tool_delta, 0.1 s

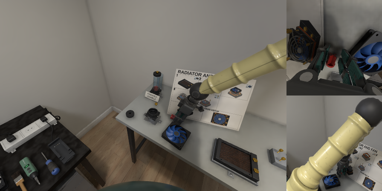R 222 554 452, -20 97 11, -49 -1 -87, 36. Base. Camera 587, 0 64 77, 100 0 0

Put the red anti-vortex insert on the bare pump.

R502500508500500500500 B500500500
